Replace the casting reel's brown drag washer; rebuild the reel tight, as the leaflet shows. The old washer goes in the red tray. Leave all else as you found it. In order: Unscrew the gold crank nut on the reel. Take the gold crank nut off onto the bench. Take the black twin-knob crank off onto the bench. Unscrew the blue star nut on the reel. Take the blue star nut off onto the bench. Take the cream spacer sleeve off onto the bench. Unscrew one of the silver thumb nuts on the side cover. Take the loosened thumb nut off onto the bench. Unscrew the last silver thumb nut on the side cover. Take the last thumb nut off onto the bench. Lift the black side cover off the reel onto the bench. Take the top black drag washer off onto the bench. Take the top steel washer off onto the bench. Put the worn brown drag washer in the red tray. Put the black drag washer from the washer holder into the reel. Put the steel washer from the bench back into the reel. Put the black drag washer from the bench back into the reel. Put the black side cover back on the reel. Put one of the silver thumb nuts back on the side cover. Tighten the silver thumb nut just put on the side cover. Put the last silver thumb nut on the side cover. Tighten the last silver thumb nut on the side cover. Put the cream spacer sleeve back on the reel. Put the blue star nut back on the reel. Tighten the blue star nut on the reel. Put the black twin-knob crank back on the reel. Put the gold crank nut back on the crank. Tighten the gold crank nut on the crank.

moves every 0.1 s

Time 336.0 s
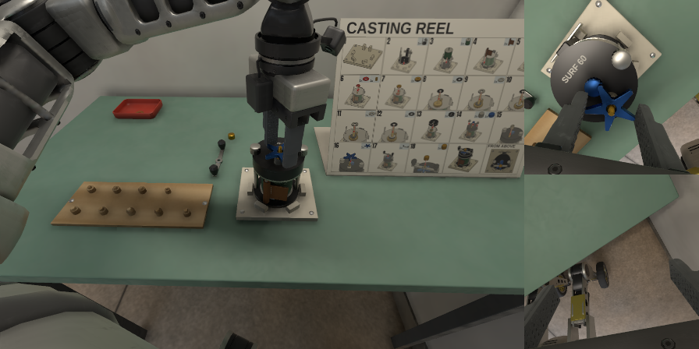C544 R617531278500600500593500463110e624504212 L507552315500600500536500407058e438515323 E522545

L500500500500512500500
hold
L500500499500496500500e500495499
L500500500500477500500e499494499
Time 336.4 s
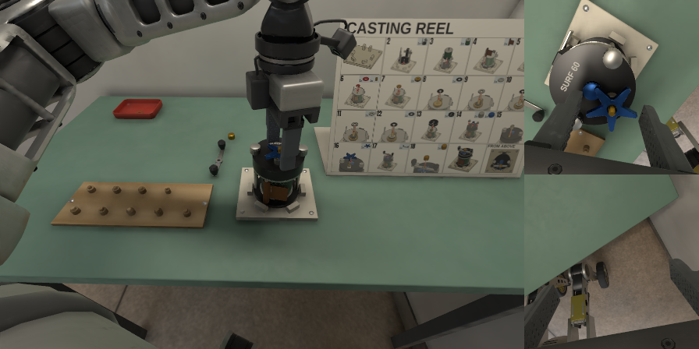C544 R616531278500600500593500463110e624504212 L507552315500600500528500404058e437514323 E522545

L500500500500457500500
L500500500500447500500
L500500500500446500500e498492498
L500500500500446500500
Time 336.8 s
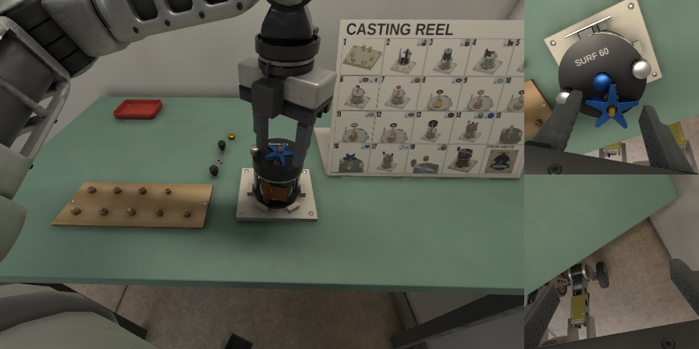C544 R617531278500600500593500463110e624504211 L507552315500600500585500447058e437512322 E522545

L500500500500445500500
L500500501500445500500e499492498
L500500501500446500500
L500500500500446500500e499490497
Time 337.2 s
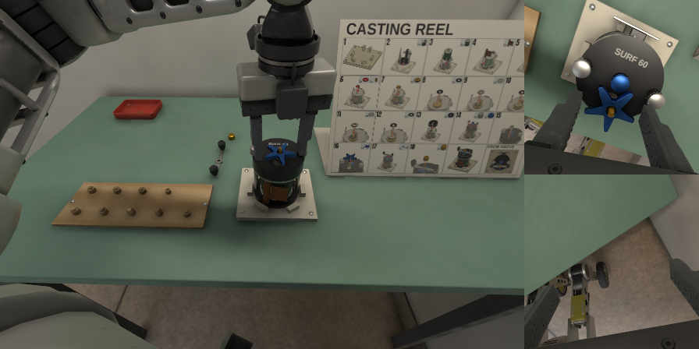C544 R617531278500600500593500463110e624504212 L507552315500600500597500526058e436509321 E522545

L500500500500446500500
L500499500500446500500
L500500500499445500500e499491497
L500501500499445500500
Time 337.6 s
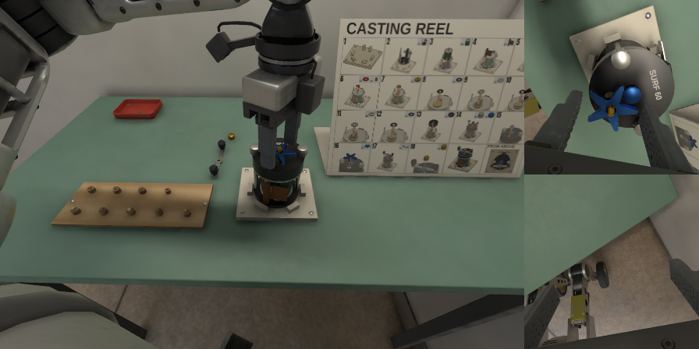C544 R617531278500600500593500463110e624504212 L507552315500600500556500583058e436505320 E522545

L500500500500446500500
L499500500500446500500e499489496
L499500500500446500500
L500499500500446500500
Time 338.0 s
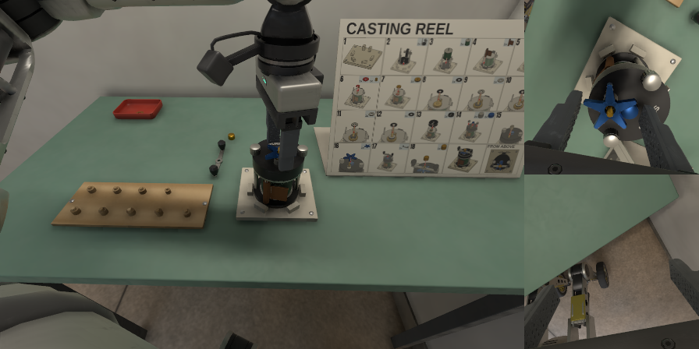C544 R616531278500600500593500463110e624504212 L507552315500600500467500594058e435501319 E522545

L500500500500445500500
L500500500500445500500e500490496
L500500499500446500500
L500500500500446500500
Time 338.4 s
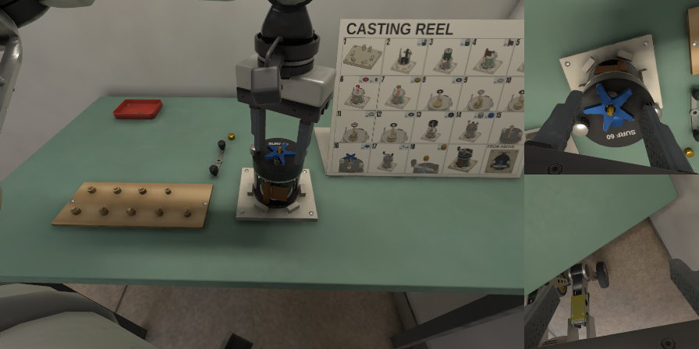C544 R617531278500600500593500463110e624504212 L507552315500600500408500540058e435497317 E522545

L500500500500446500500e500489495
L500499500500446500500
L501499499500446500500
L500500499500446500500e501488494
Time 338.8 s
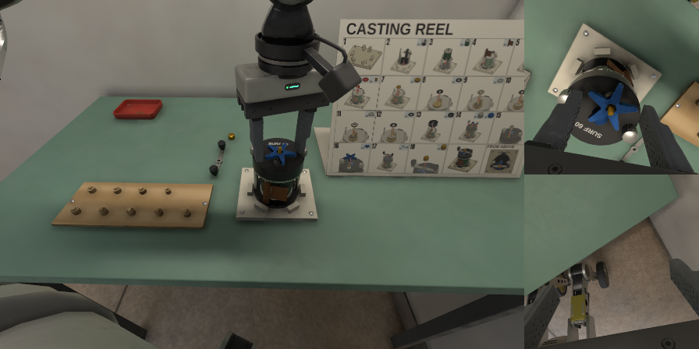C544 R617531278500600500593500463110e624504212 L507552315500600500408500460058e435493315 E522545

L500500500500445500500
L500500500500445500500e501487492
L500500501500450500500
L500500500500469500500
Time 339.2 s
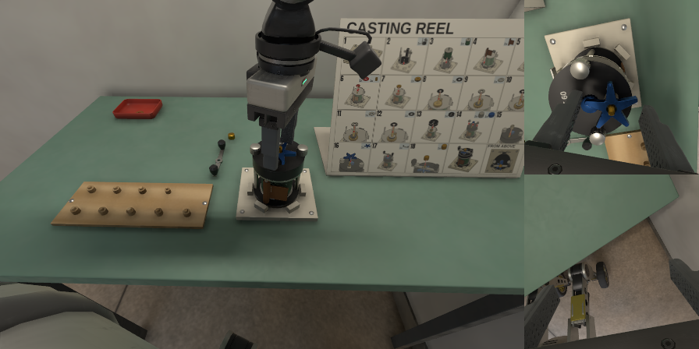C544 R617531278500600500593500463110e624504212 L507552315500600500465500406058e436487312 E522545

L500500500500489500500
hold
hold
L500500500500517500500
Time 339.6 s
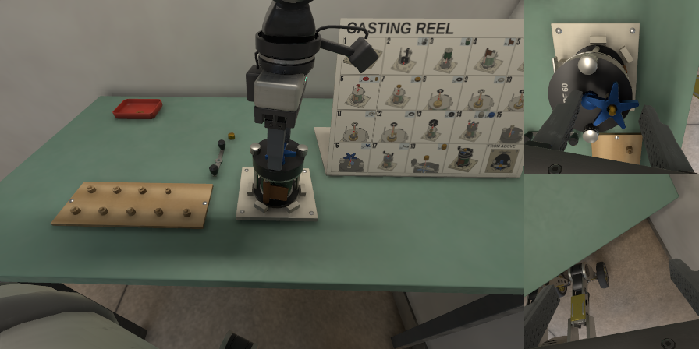C544 R617531278500600500593500463110e624504212 L507552315500600500475500403058e436487312 E522545

L500500500500532500500
L500501500500535500500e498506504
L500500500500530500460
L500500500500517500460
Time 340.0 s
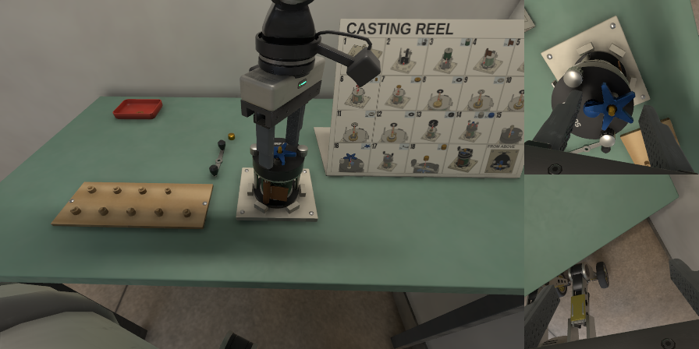C544 R616531278500600500593500463110e624504212 L507552315500600500433500426052e436489313 E522545

L500500500500506500460
L500500500500501500490
L500500500500504500490
L500500500500524500490
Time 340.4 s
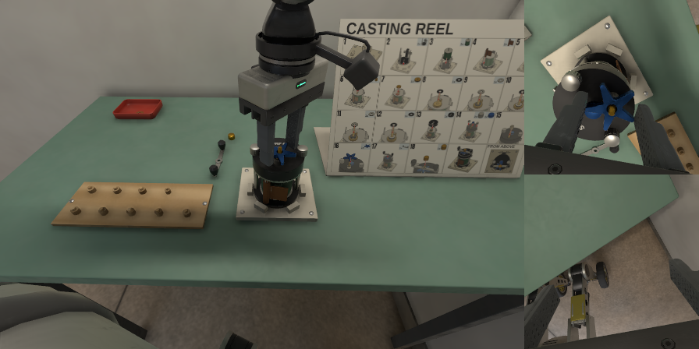C544 R617531278500600500593500463110e624504212 L507552315500600500428500431048e436490314 E522545

L500500500500545500500
L500501500500555500500e498510505
L500501500500557500500
L500501500500558500500
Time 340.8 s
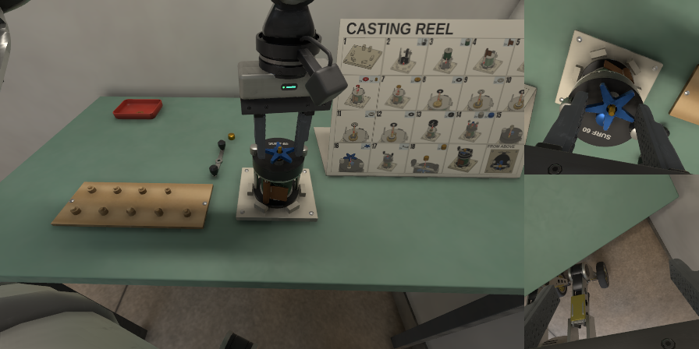C544 R617531278500600500593500463110e624504212 L507552315500600500400500500047e435495316 E522545

L499501500499558500500e499511505
L499501500499558500500
L499501500500558500500
L499501500500557500500e500508503
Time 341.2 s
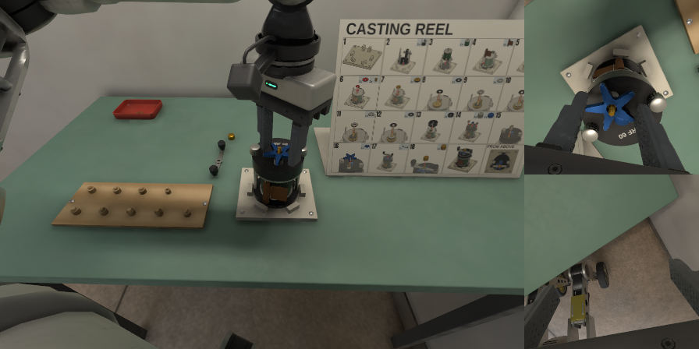C544 R616531278500600500593500463110e624504212 L507552315500600500436500577047e435500318 E522545

L499501500500557500500
L499501500500558500500
L499501500500558501500
L500501500500558501500e502508503
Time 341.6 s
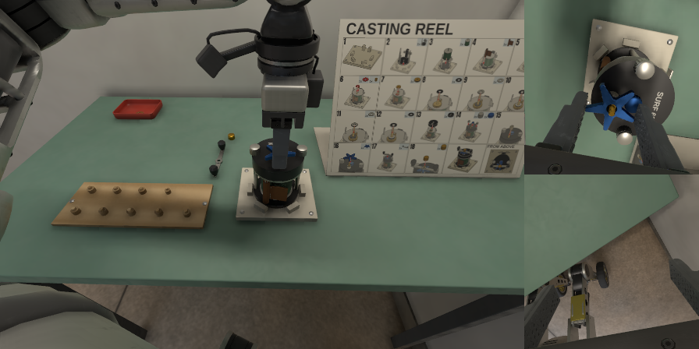C544 R617531278500600500593500463110e624504212 L507552315500600500518500598047e435504320 E522545

L500501500500558501500
L499501500500557500500
L499500501500557500500e501507502
L499500501500558501500
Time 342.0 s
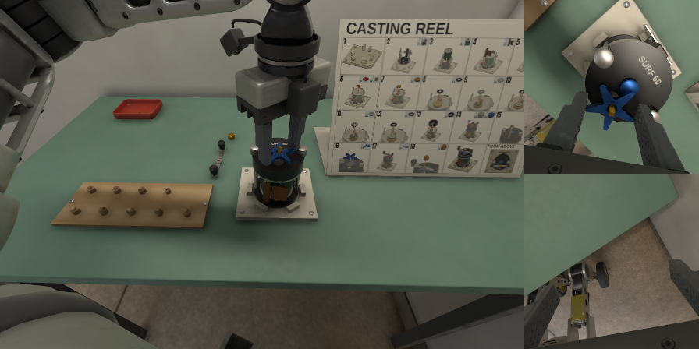C544 R617531278500600500593500463110e624504212 L507552315500600500587500550048e436508321 E522545

L500501500500558500500
L500501500500558500500e502507502
L499501501500558500500
L500501501500558500500
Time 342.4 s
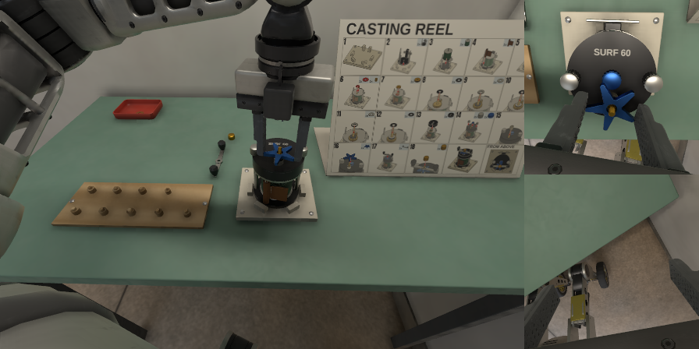C544 R616531278500600500593500463110e624504212 L507553315500600500594500465048e436511322 E522545

L500501501500557500500e502508502
L500501500501557500500
L500501500501554500511
L500500500500534500500
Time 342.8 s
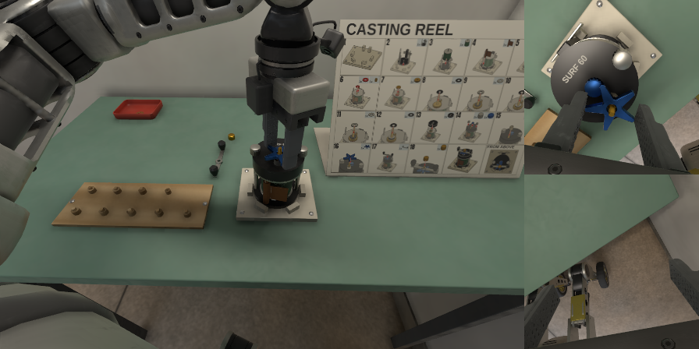C544 R617531278500600500593500463110e624504211 L507553315500600500536500407058e437515323 E522545

L500500500500512500500
hold
L500500500500496500500e499496499
L500500500500475500500e498492498
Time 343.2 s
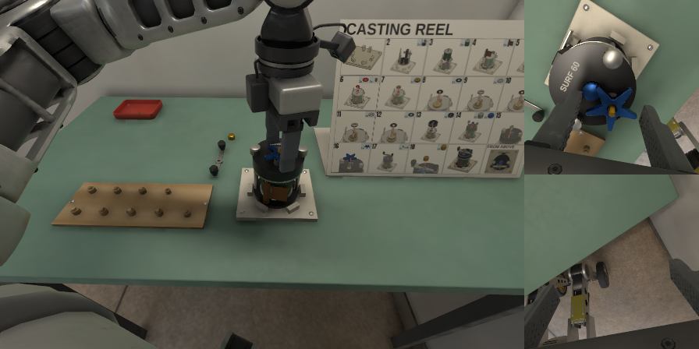C544 R617531278500600500593500463110e624504212 L507553315500600500527500404059e437515323 E522545

L500500500500454500500
L500500500500444500500
L500500500500442500500
L500500500500442500500e498491498
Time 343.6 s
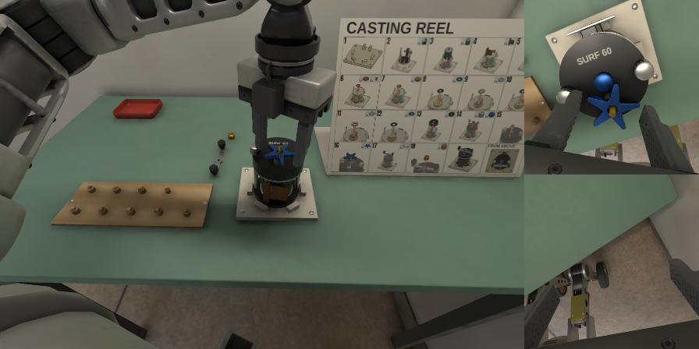C544 R617530278500600500593500463110e624504212 L507552315500600500587500451059e437512322 E522545

L500500500500442500500
L500499500500442500500
L500500500500442500500e499492498
L500500500500442500500
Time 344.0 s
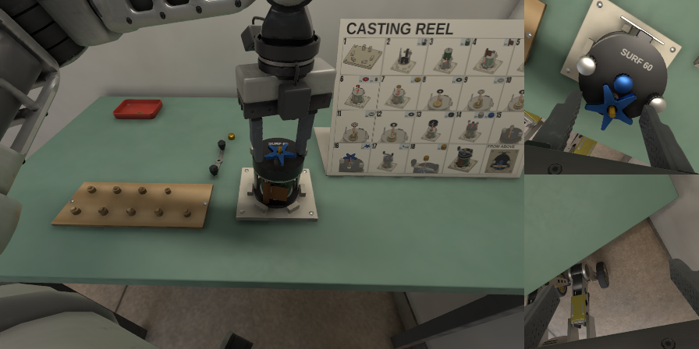C544 R616531278500600500593500463110e624504212 L507553315500600500593500536059e436509321 E522545

L500500500500442500500e499490497
L500500500500442500500
L500500500500442500500
L500500500500442500500e499491497
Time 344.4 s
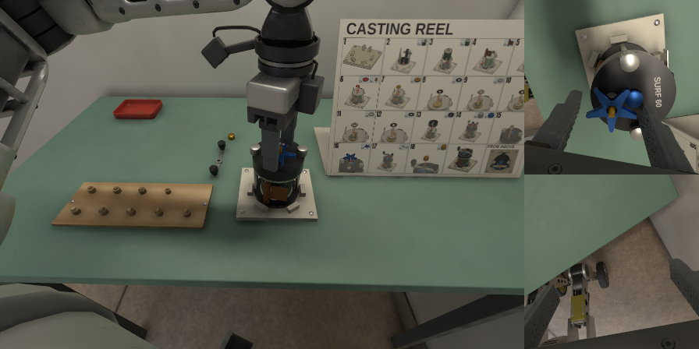C544 R617531278500600500593500463110e624504212 L507553315500600500532500595059e435505320 E522545

L500500500500442500500
L501499500500442500500e499489496
L500500500500442500500
L500500500500442500500
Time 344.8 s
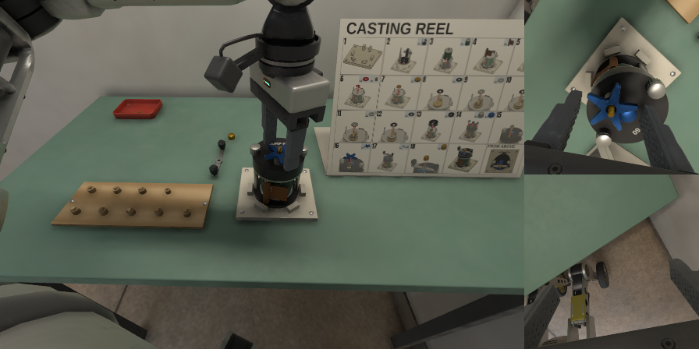C544 R617531278500600500593500463110e624504212 L507552315500600500447500585059e435500318 E522545

L500500500500442500500e499489496
L500500500500442500500
L500500500500442500500
L500500500500442500500e500488494
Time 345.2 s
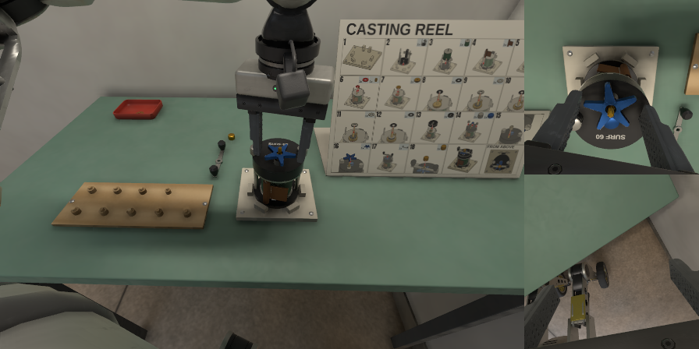C544 R617531278500600500593500463110e624504212 L507553315500600500401500514059e435497317 E522545

L500500500500442500500
L500500500500442500500
L500500500500442500500e500487493
L500500500500443500500
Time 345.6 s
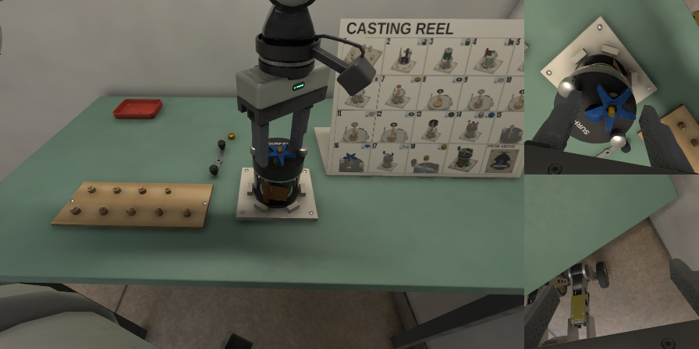C544 R617531278500600500593500463110e624504212 L507553315500600500426500433059e436491314 E522545

L500499500500447500500
L500500500500466500500
hold
hold
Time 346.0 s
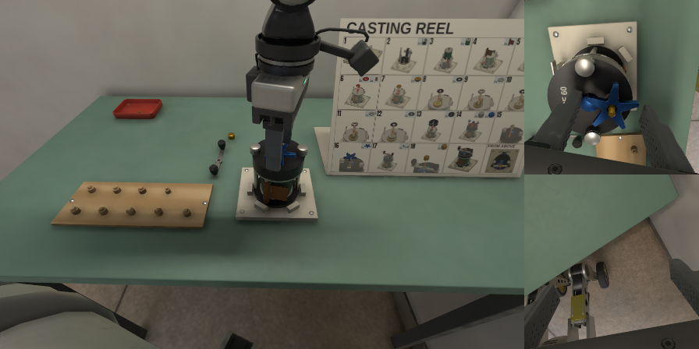C544 R617531278500600500593500463110e624504212 L507553315500600499469499405059e436488312 E522545

hold
L500500500500516500500
L500500500500532500500e499505503
L500500500500536499500
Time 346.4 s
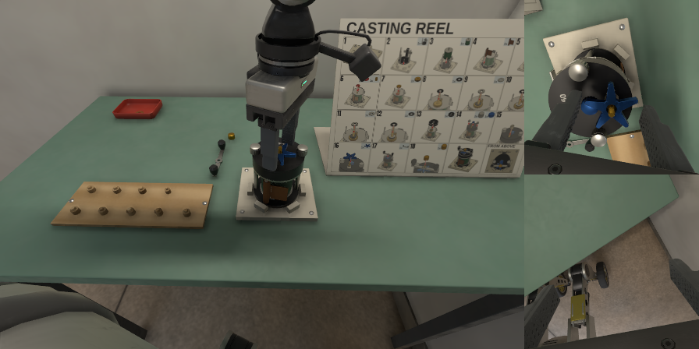C544 R617531278500600500593500463110e624504212 L507552315500600500448500415059e436489313 E522545

L500500500500531500460
L500500500500518500460
L500500500500506500460
L500500500500501500490
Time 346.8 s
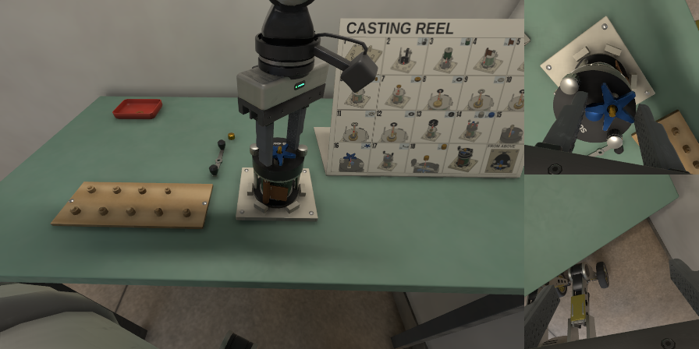C544 R616531278500600500593500463110e624504212 L507553315500600500425500434048e435491314 E522545

L500500500500503500490
L500500500500523500490
L500500500500545500500e499507504
L499500500500555500500
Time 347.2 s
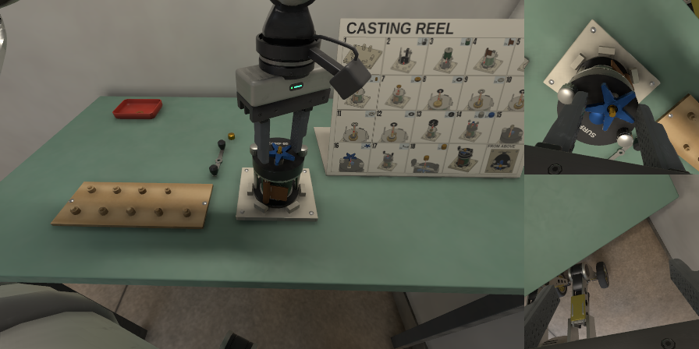C544 R616531278500600500593500463110e624504212 L507553315500600500407500463048e435493315 E522545

L499500500500557500500
L499500500500557500500e499509504
L500500500500557500500
L500500500500557500500
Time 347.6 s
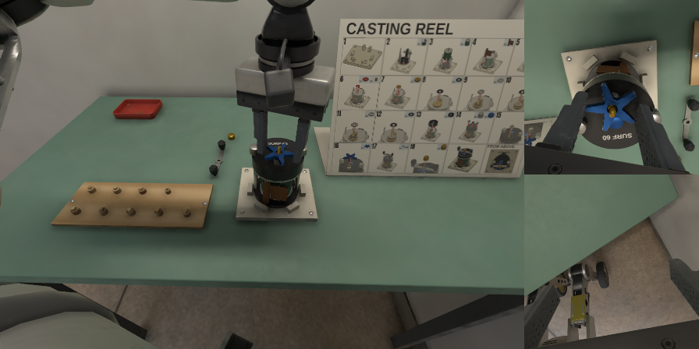C544 R616531278500600500593500463110e624504212 L507553315500600500412500547048e435498317 E522545

L499500500500557500500
L499500500500557500500e500509503
L499500500500557500500
L500500500500557500500
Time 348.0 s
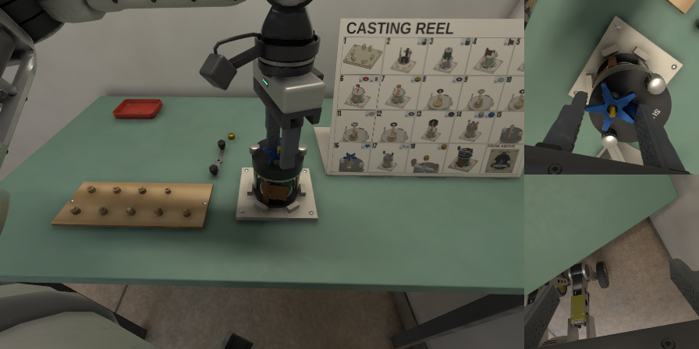C544 R617531278500600500593500463110e624504212 L507552315500600500478500598048e435502319 E522545

L500500500500557501500e502507503
L500500500500557501500
L500500500500557500500
L499500500500557500500e500507502
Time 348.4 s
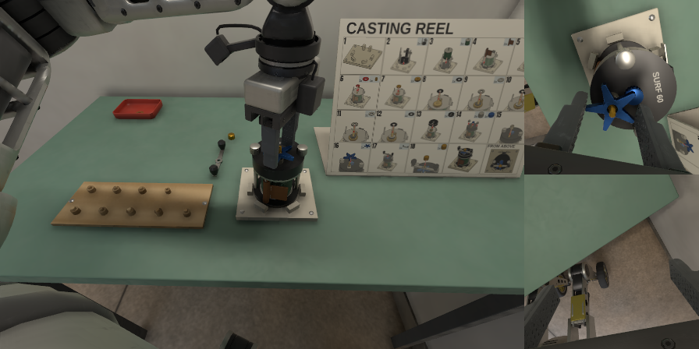C544 R617531278500600500593500463110e624504212 L507553315500600500560500580048e436507321 E522545

L499500500500557500500
L500500500500557500500
L500500500500557501500e502506502
L500500500500557501500
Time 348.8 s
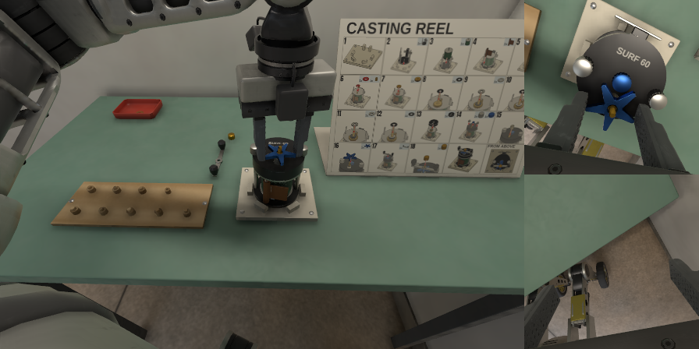C544 R617531278500600500593500463110e624504212 L507553315500600500600500507048e436510321 E522545

L500500500500557500500
L500500500500558500500e502507502
L500500500500558501500
L500500500500557501500
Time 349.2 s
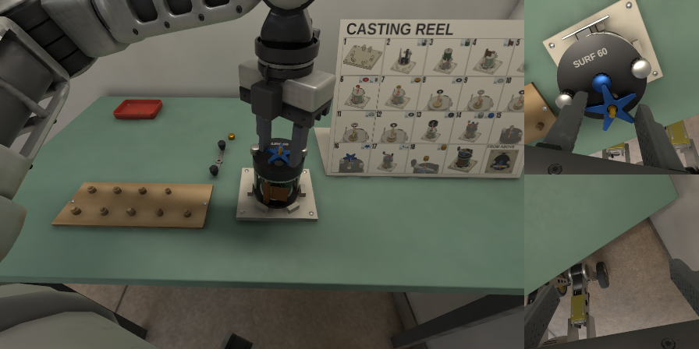C544 R616531278500600500593500463110e624504211 L507553315500600500569500428048e437514322 E522545

L500500500500553500510e501505501
L500500500500533500500
L500500500500512500500
hold
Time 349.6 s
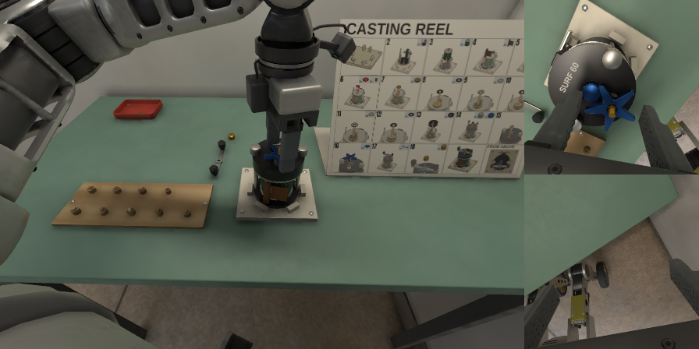C544 R617531278500600500593500463110e624504212 L507553315500600500525500403058e437515323 E522545

L500500500500496500500
L500500500500475500500
L500500500500453500500
L500500500500444500500e498492498
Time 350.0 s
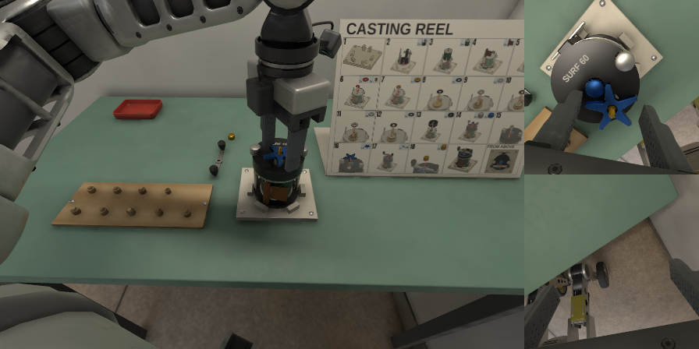C544 R617531278500600500593500463110e624504212 L507553315500600500549500413058e437514323 E522545

L500500500500442500500
L500499500500442500500
L500500500500442501500e499490498
L500500500500442500500
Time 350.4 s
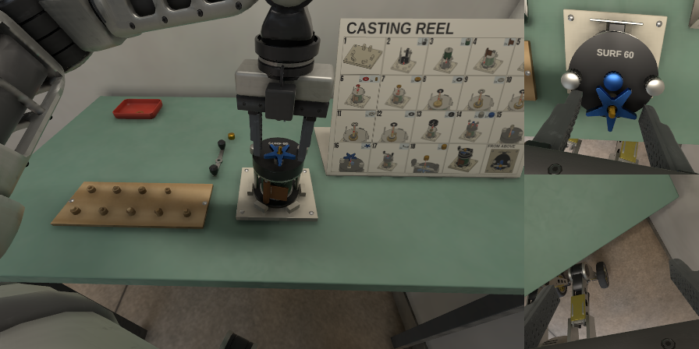C544 R617531278500600500593500463110e624504212 L507553315500600500598500481058e436510322 E522545

L500500500500442500500
L499500500500442500500
L500500500500442500500e499490497
L500500500500442500500
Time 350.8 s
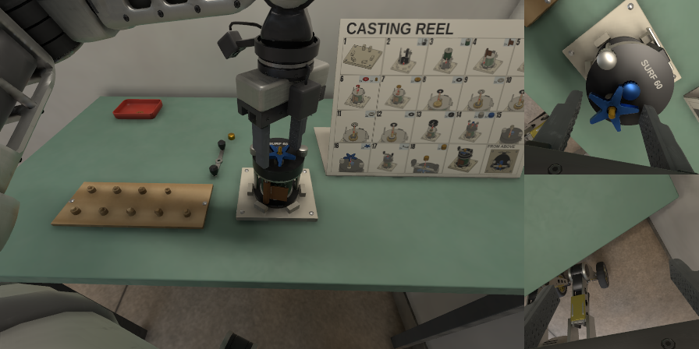C544 R617531278500600500593500463110e624504212 L507553315500600500570500572058e436507321 E522545

L500499500500442500500
L500500500500442500500e499490497
L500500500500442500500
L500500500500442500500
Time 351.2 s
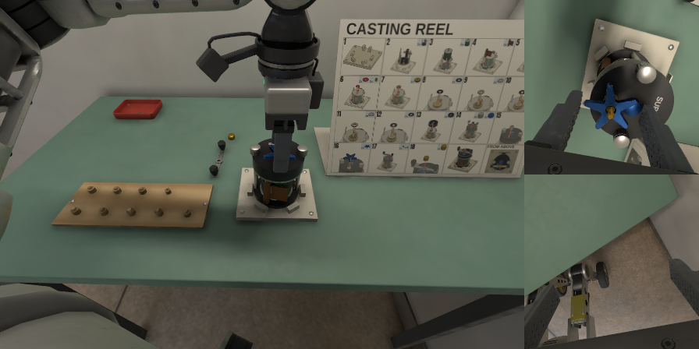C544 R616531278500600500593500463110e624504212 L507553315500600500489500599058e435503319 E522545

L500500500500442500500e499490496
L500500500500442500500
L500499500500442500500
L500500500500442500500e499489496
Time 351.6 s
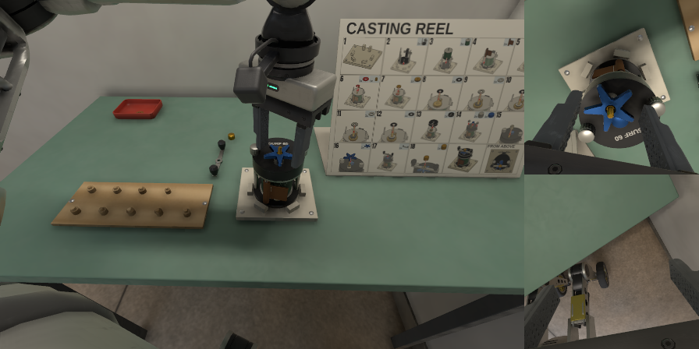C544 R617531278500600500593500463110e624504212 L507553315500600500417500555058e435499318 E522545

L500500500500442500500
L501500500500442499500
L500500500500442499500e500488494
L500500500500443500500
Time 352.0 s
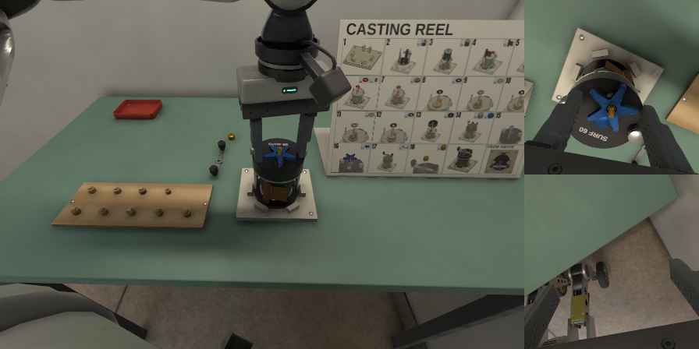C544 R617531278500600500593500463110e624504211 L507553315500600500404500471058e435494316 E522545

L500500500500443500500
L500500500500442500500e501487493
L500500500500446500500
L500499500500466500500
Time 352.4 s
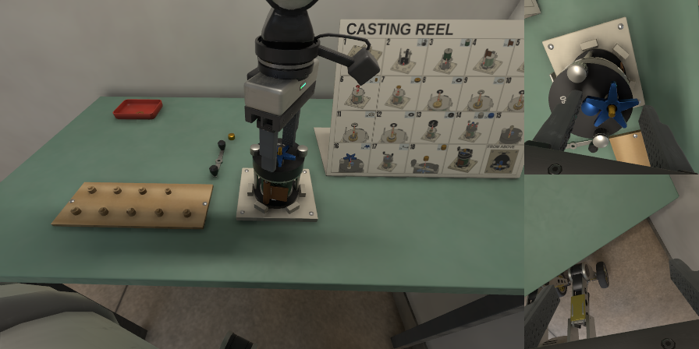C544 R617531278500600500593500463110e624504212 L507553315500600500459500409058e436489313 E522545

L500500500500488500500
hold
hold
L500500500500500500460
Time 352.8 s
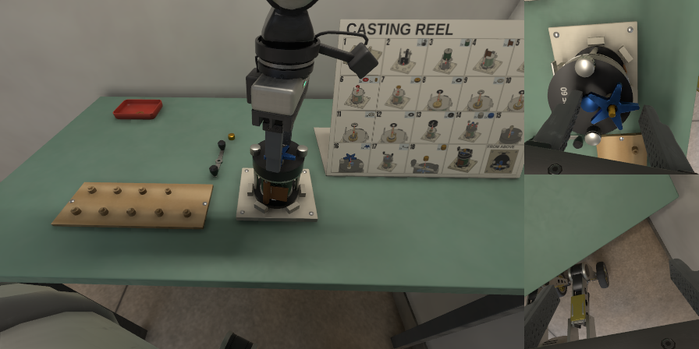C544 R617531278500600500593500463110e624504212 L507553315500600500469500405058e436488313 E522545

L500500500500500500460
L500500500500500500460
L500500500500500500490
L500500500500504500490
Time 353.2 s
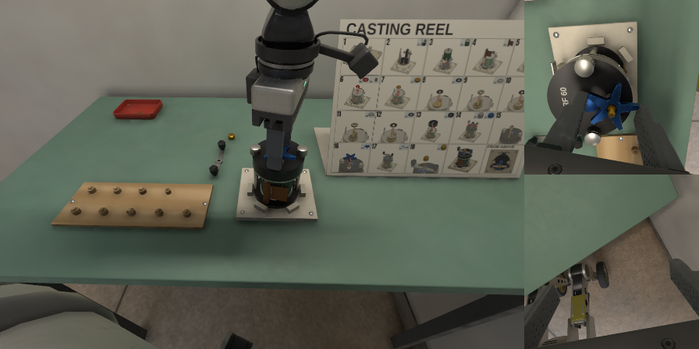C544 R617531278500600500593500463110e624504211 L507553315500600500468500405048e436488313 E522545

L500500500500525500490
L500500500500546500500e498509505
L500500500500556500500
L500500500500558500500
